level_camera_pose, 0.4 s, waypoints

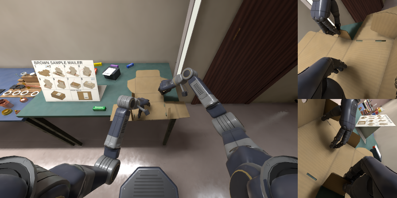R 109 526 517, -3 95 31, -100 -3 1, 0, tips 12 42 124, 22 53 126, 2 54 126, -13 47 122, -28 49 109. L -34 579 398, 0 100 3, -55 3 -83, 96, tips 15 12 123, 21 -106 124, 4 -107 125, -12 -107 121, -28 -103 103. Base. Head 0 49. Camera 1382, 0 75 66, 100 0 0
R527632379497595531400497501000t500500500i500500500m500500500r500500500l500500500 L491645349500600503445503417096t500500500i500500500m500500500r500500500l500500500 B500500500 E500500

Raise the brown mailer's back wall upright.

R527632378506594534401510487001t505532483i497477488m502488493 L491651349500600503445502416096t500499500m499500500r500499500l500499500 E499500
